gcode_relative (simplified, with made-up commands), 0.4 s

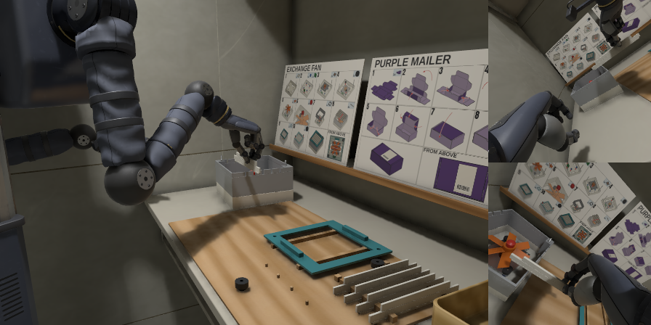R 423 -325 973, 12 -9 -99, 79 -59 16, 0, tips 15 42 123, 24 53 125, 6 54 125, -10 43 56, -22 42 51. L 370 -5 929, 47 -24 -85, -76 39 -53, 12, tips 15 -28 124, 15 -66 125, 6 -44 74, -10 -40 66, -21 -40 59. Base. Camera -427 -875 1189, 81 54 -22, 55 -83 -3

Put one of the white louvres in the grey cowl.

T1 G91 G1 X75.9 Y78.4 Z5.7 A0.7 B0.7 C-0.8 S0.6
T2 G91 G1 X0.0 Y0.0 Z0.0 A0.0 B0.0 C0.0 S11.6
